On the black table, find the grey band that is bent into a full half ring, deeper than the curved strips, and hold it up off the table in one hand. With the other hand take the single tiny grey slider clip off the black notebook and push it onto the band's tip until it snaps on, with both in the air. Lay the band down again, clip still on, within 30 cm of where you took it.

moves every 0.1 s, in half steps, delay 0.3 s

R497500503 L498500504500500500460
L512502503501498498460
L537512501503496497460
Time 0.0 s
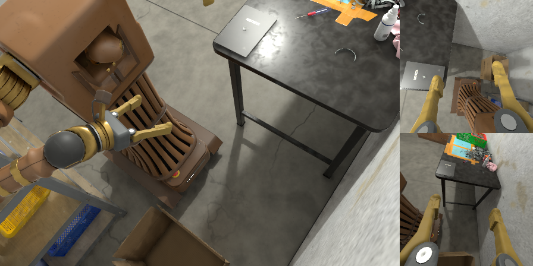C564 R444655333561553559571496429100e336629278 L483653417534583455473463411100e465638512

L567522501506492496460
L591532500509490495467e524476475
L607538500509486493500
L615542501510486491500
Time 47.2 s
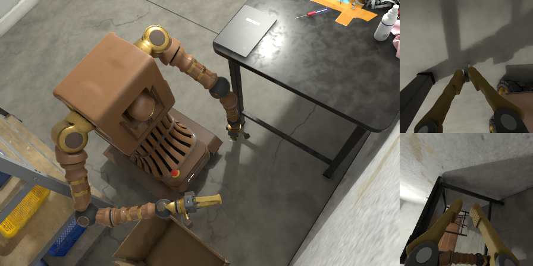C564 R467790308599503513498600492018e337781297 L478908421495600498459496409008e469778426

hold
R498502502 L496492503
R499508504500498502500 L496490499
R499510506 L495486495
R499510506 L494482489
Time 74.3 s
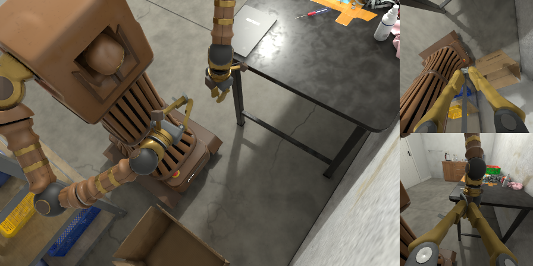C564 R457687359548515587584521450002e357693294 L473728383482598492559504419011e485616437

R472476530481482481500 L474410504484540518500
R472476530481484481500 L473410506485540520500
R474478528481484481500 L471410508485540520500
R474480528481484483500 L469410509485540520500
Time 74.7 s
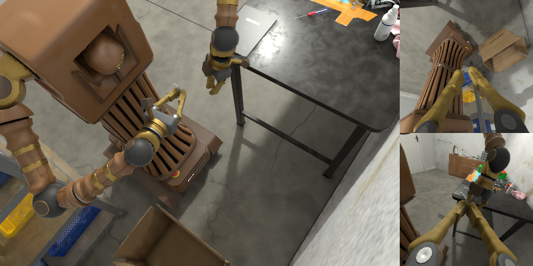C564 R452682364541520589590505457002e359690292 L470713383469594488538501408011e487617452

R477482524484486484500 L467410511485540520500
R481486521486488486500 L463410511485540520500
R488490514 L462410514485540520500
L460410514485540520500
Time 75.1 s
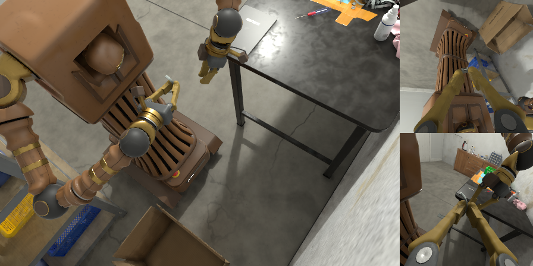C564 R448679368535526590594490466002e361687291 L465698384456589489516495401011e487618461

L458410514485540520500
L456412517485540520500e506508485
L454414517485538520500
L451418513484538518500
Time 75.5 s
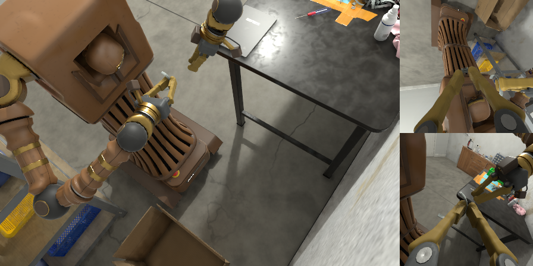C564 R447677370533529590594484471002e363686291 L459683386444582492493486401011e486617465

L445430500488532516500
L441444480492524513500
L435464459495516509500
L435482445
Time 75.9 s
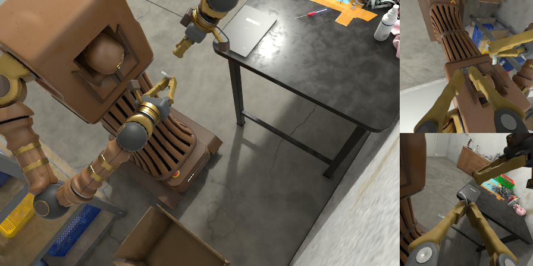C564 R447677370533529590594484471002e363686291 L452668388434575499474475407011e485617466

L442502448
L455516458
L470524474
L482524486
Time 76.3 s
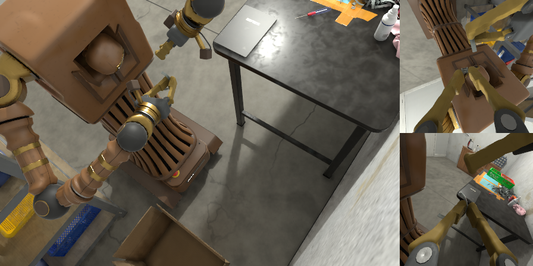C564 R447677370533529590594484471002e363686291 L442662381431572503466471410011e485613458

L489518495
hold
hold
hold
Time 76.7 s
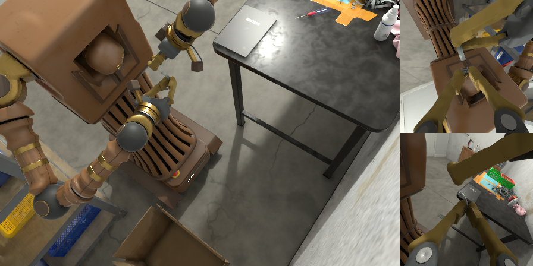C564 R447677370533529590594484471002e363686291 L437666376431572503466471410011e485613450

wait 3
L496500503
hold
hold
E498492
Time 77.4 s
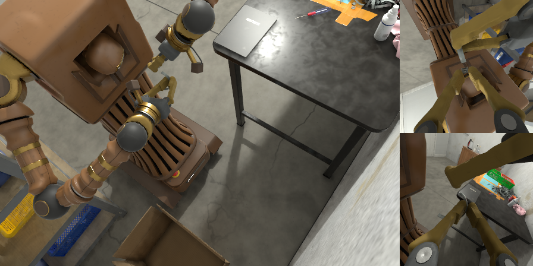C564 R447677370533529590594484471002e363686291 L437667376431572503466471410011e485613450

E493468
E485436
E479406
E475389
E476391
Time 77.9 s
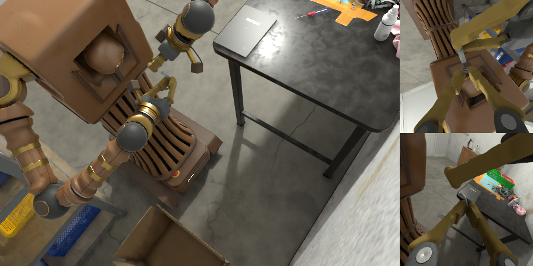C564 R447677370533529590594484471002e363686291 L437667376431572503466471410011e485613450

L497498503 E480411
E488444
hold
hold
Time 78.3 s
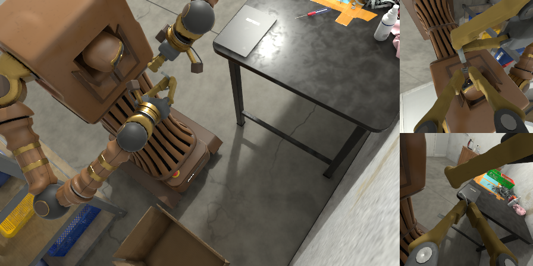C564 R447677370533529590594484471002e363686291 L437667376431572503466471410011e485613450

hold
hold
hold
hold
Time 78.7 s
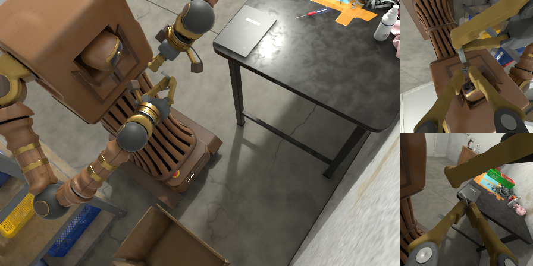C564 R447677370533529590594484471002e363686291 L437667376431572503466471410011e485613450

L495500497505494494500
L494502495509490489500
L496502495509492489500
L499502496
L503502497
L504502499
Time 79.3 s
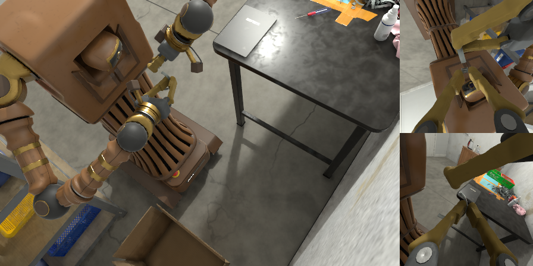C564 R447677370533529590594484471002e363686291 L436667376432574503468474409011e485612450

L502502499
hold
hold
hold
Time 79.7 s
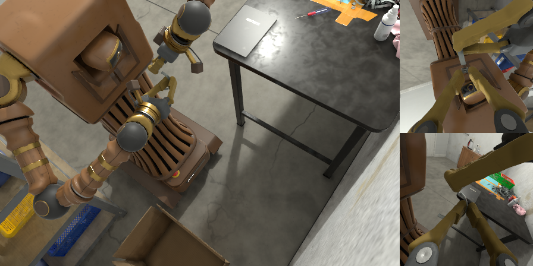C564 R447677370533529590594484471002e363686291 L437668375435575503469477408011e484611448

L498498501
hold
L500500500
L498500501
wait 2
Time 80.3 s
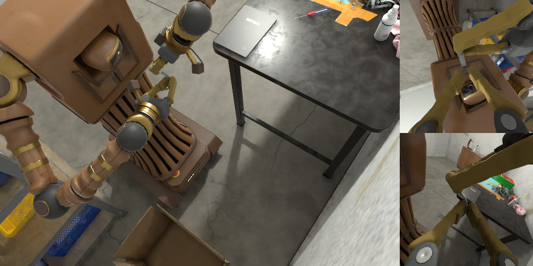C564 R447677370533529590594484471002e363686291 L437668375435576503469477408011e484611448

L498498501
L500500500
hold
hold
hold
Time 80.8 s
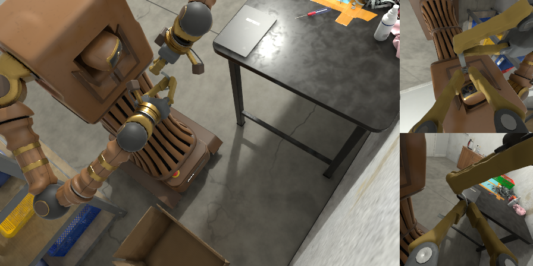C564 R447677370533529590594484471002e363686291 L438668374435576503469477408011e484611448

L498498501
L500498500
L502500499
hold
L501500502
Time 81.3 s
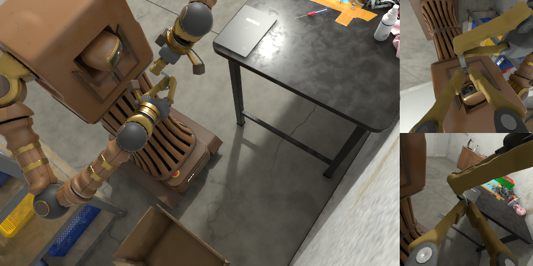C564 R447677370533529590594484471002e363686291 L438669374435576503469477408011e484611448

hold
L498500501
L498502501
hold
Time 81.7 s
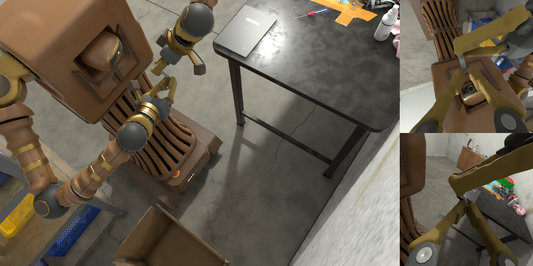C564 R447678370533529590594484470002e363686291 L439669374434575503469477408011e484611447

L498502501
hold
L500500500
hold
L499498502
hold
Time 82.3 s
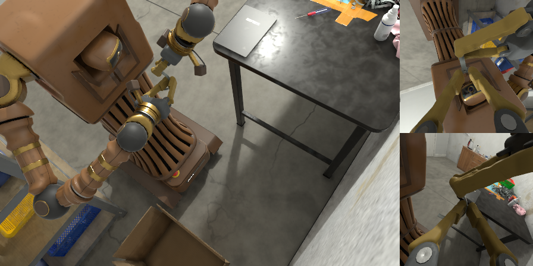C564 R447678370533529590594484471002e363686291 L439669374435576503469477408011e485611447

hold
L500500500
L502502499
L504504499
L506504498
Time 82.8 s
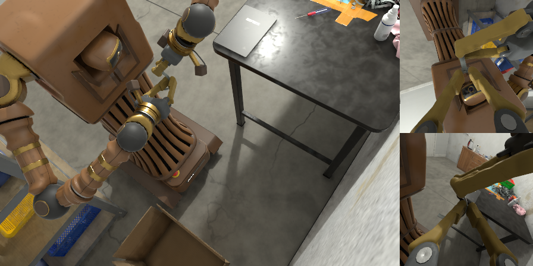C564 R447677370533529590594484471002e363686291 L439669374435576503469477408011e485612447

L505504496
L505504496
hold
L502502499
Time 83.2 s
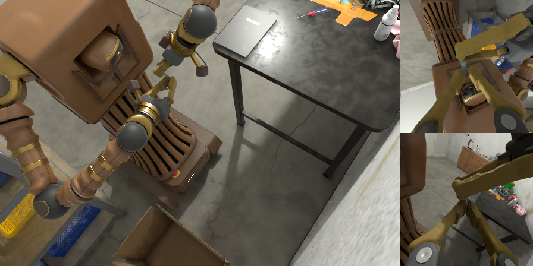C564 R447677370533529590594484471002e363686291 L440670373435575503469477408011e485612447

L502502499
L502502499500498500500
L502502499
hold
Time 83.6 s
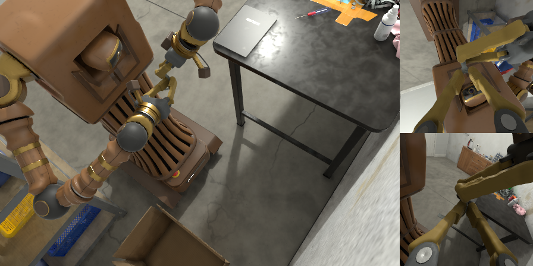C564 R447678370533529590594484471002e363686291 L441670373434575503469477408011e485612446

hold
L498500501
L497498503
hold
L495498504
